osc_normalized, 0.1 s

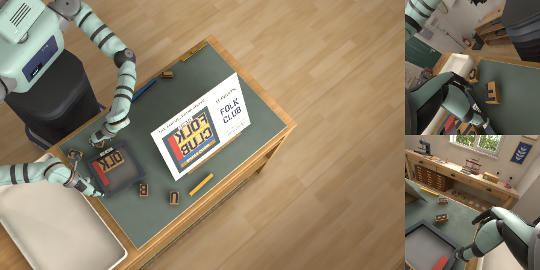R 578 -282 153, 16 42 -89, 94 -34 0, 42, tips 13 2 105, 13 76 105, 5 36 62. L 453 -121 76, 4 -2 -100, 55 84 0, 42, tips 13 -2 105, 13 -77 105, 5 -36 62. Base. Camera 1037 -435 1814, -14 31 -94, 84 54 6

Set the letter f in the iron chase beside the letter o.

[0.000, 0.000, 0.000, 0.000, 0.000, 0.000, -0.03, 0.000, 0.000, 0.000, 0.000, 0.000, 0.000, 0.000, 0.000, 0.000, -0.031, 0.007, -0.007, -0.044, -0.048, -0.163, -0.05, 0.000, 0.000, 0.000, 0.000, 0.000, 0.000, 0.000, 0.000, 0.000, 0.000, 0.000, 0.000]
